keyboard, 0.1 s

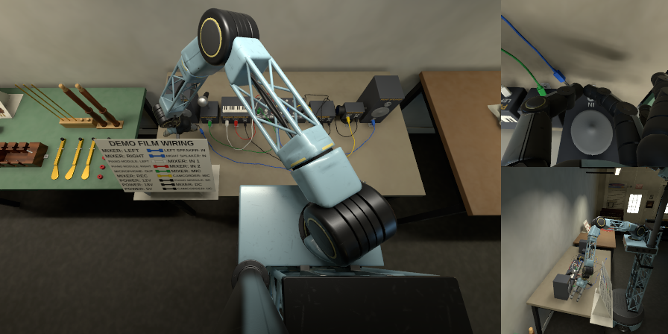R -332 1024 607, 2 95 32, -100 1 2, 0, tips 0 -14 174, 30 110 168, 0 7 175, -30 111 168. Base. Head 0 69. Camera 1104, 0 93 36, 100 0 0

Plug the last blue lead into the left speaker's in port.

> thumb 0 1 0 middle 0 -2 0
